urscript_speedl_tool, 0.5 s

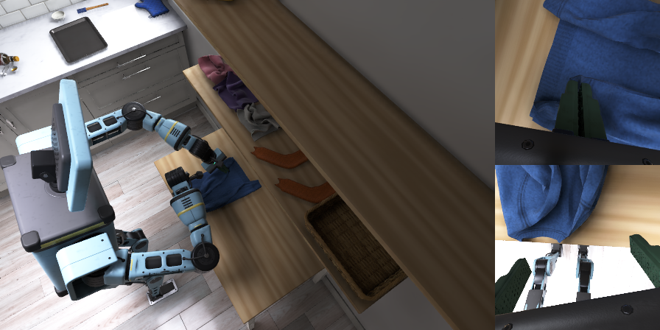R -271 1265 568, 3 100 6, 74 2 -67, 110. L -123 1353 756, 49 87 -2, -71 38 -59, 2. Base. Camera 2236, -1 87 50, 100 1 0

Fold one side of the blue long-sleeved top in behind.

speedl(in_tool([0.000, 0.000, 0.000, 0.00, 0.00, 0.00]), a=5) # right
rq_move(1) # right
speedl(in_tool([0.058, -0.013, 0.078, 0.15, 0.01, 0.59]), a=5) # left
rq_move(252) # left
set_base([0.000, 0.000, 0.000])
